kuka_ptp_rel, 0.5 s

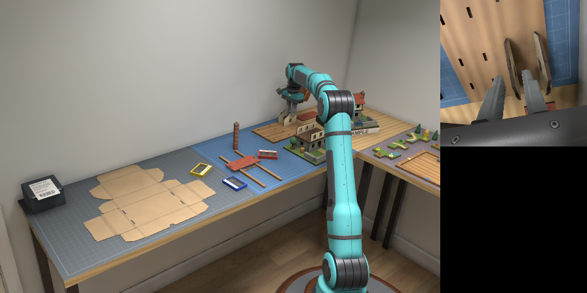R joints 31 28 71 0 81 59, 806 -451 71, 0 0 -100, 100 0 0, 24. Base. Camera -553 1078 942, 69 -55 -47, -61 -79 3

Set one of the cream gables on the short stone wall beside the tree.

PTP_REL {A1 0.00, A2 0.09, A3 0.14, A4 0.00, A5 -0.22, A6 0.00}
